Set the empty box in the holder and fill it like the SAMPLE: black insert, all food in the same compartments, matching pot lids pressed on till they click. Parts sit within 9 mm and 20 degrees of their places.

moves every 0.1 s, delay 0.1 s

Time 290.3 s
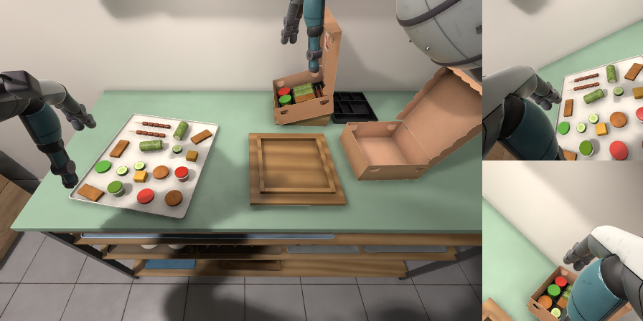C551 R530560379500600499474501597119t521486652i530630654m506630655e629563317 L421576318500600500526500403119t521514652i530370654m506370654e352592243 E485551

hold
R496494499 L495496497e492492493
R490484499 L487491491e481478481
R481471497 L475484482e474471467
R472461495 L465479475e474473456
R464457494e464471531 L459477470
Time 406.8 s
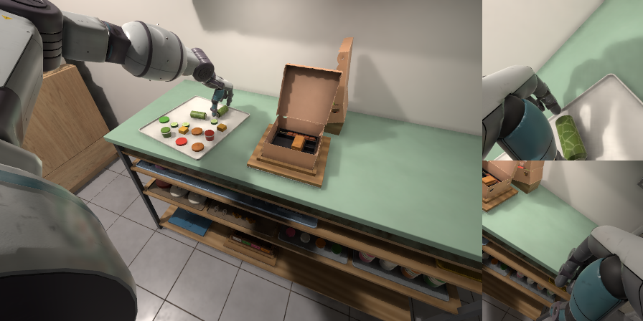C543 R605564254500600500537500593023t521536653i530580654m506579654e624529119 L473629468488599508444500417056t521494654i521390655m509446593e397527363 E544544

hold
Li500501500
Lt500496500i500505500
hold
Li500505500
Lt500497500i500505500
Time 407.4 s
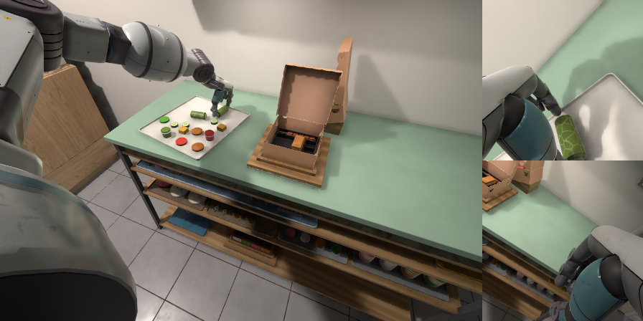C543 R605564254500600500537500593023t521536653i530580654m506579654e624529119 L473629468488599509444500417050t521491654i521395655m509446593e397527363 E544544

Lt500497500i500505500
Lt500497500i500505500
Lt500497500i500505500
Lt500499500i500502500
Lt500495500i501505500m500500497
Lt500494500m500501496
Lt500493500i501507500m500500496
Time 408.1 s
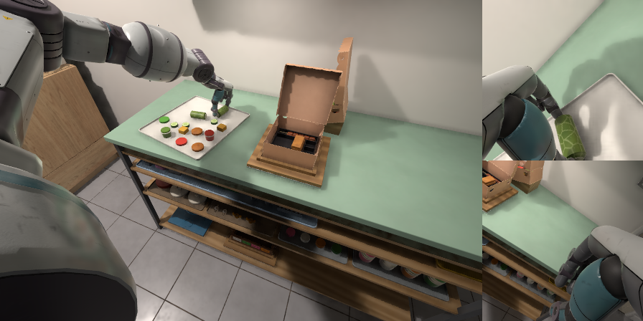C543 R605564254500600500537500593023t521536653i530580654m506579654e624529119 L473629468488599509444500417044t521488654i521401655m509446591e397527363 E544544

Lm500500496
Lt501493499m500500496
Li501506499m500500496
Lm500500496
L500494500
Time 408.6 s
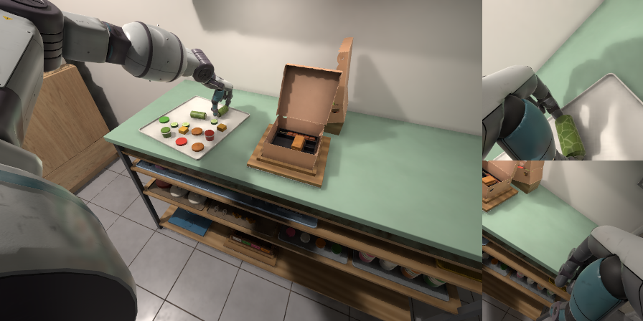C543 R605564254500600500537500593023t521536653i530580654m506579654e624529119 L473629468488599509444500417041t522486653i522403655m509446584e397527363 E544544

L500482499t500494500i500506500m500500497
L505468495
L512458487499499500500t500493500i500507500m500499498
L522456477500498500500
L529464468500498500500e492492495
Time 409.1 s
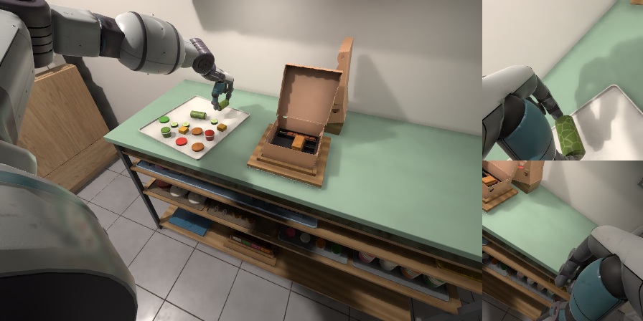C543 R605564254500600500537500593023t521536653i530580654m506579654e624529118 L477616465488599508445501417040t522485653i521404655m509445580e392523360 E544544

L533474462500498501500e495493496
L534481458499497501500e499492498
L534484455e501492499
L533487452499498500500e501492499
L531490451499498501500e505492501
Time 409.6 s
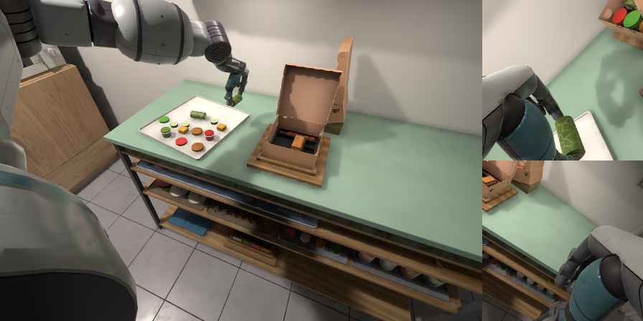C543 R605564254500600500537500593023t521536653i530580654m506579654e624529119 L493604444488599508448501414039t522484653i521405655m509445580e390519359 E544544

L531490451500497501500e508489502
L531493452e513489504
L532494452499498500500e516488505
L535495454499497500500e523484507
L538496457499497501500e531481509
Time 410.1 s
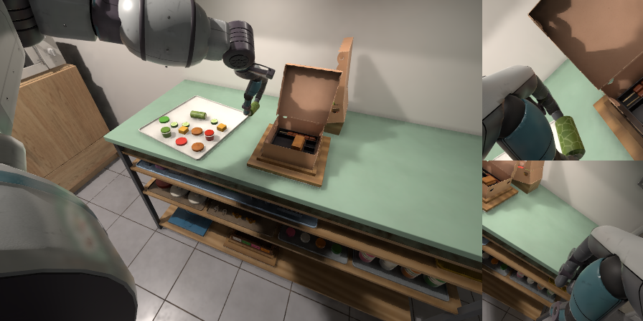C543 R605564254500600500537500593023t521536653i530580654m506579654e624529119 L509600420487599508452501412039t522484653i521405655m509445580e397514361 E544544

L542500465499497501500t500492500i501508499e542482512
L544505477500497501500
L539509490500497500500
L529510501
L517506505499499500500
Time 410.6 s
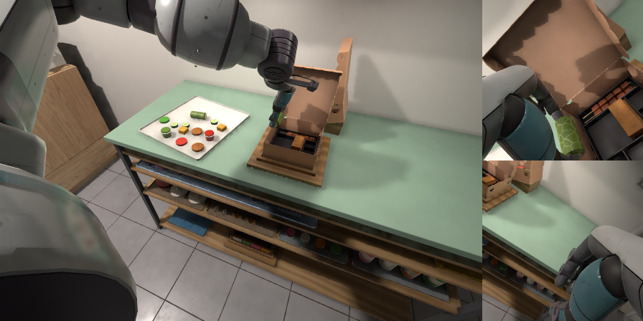C543 R605564254500600500537500593023t521536653i530580654m506579654e624529119 L529602407486599507457501410038t521484653i521406655m509445580e418507366 E544544

L507502504
hold
hold
hold
L499508500
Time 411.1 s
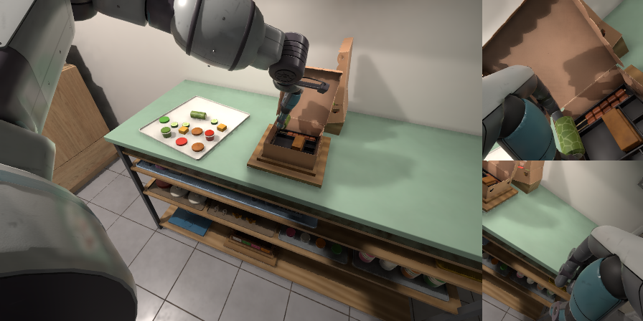C543 R605564254500600500537500593023t521536653i530580654m506579654e624529119 L533603408486599507458500409038t521483654i522406655m509445580e421506367 E544544

L498517501
L497528501500499499500
L496533502
L496534501
L498527501
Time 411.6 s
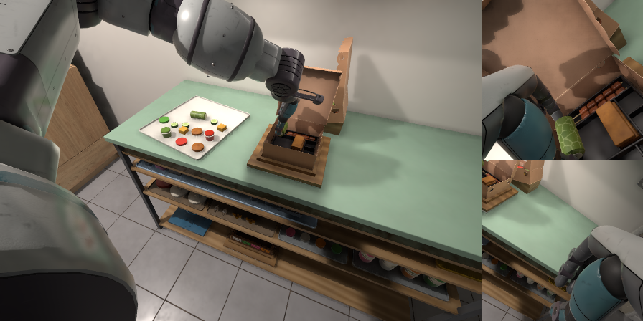C543 R605564254500600500537500593023t521536653i530580654m506579654e624529119 L531614409487599506458500409037t521483654i522406655m509445580e423511369 E544544

L500519500
L500513500t501495499i501505499
Lt500498500i500502500
Lt500501500i500499500
L500500500
